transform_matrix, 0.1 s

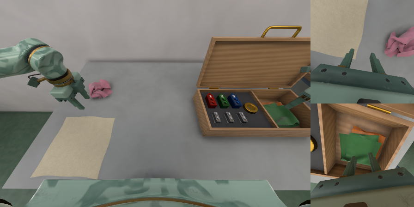R 434 -627 101, 1 0 -100, 45 -89 0, 37. L 433 319 122, 0 0 -100, 100 -1 0, 48. Base. Head 0 54. Camera 160 0 491, 58 0 -81, 0 -100 0
right matrix: 0.893 0.451 0.007 0.434 0.451 -0.893 0.001 -0.627 0.006 0.002 -1.000 0.101; gripper: 0.037
left matrix: 0.014 1.000 -0.002 0.433 1.000 -0.014 0.001 0.319 0.001 -0.002 -1.000 0.122; gripper: 0.048
base: 0.000 0.000 0.000
head: 0.001 0.950

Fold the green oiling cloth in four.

right matrix: 0.816 0.578 0.006 0.435 0.578 -0.816 0.002 -0.614 0.006 0.002 -1.000 0.104
head: 0.000 0.950
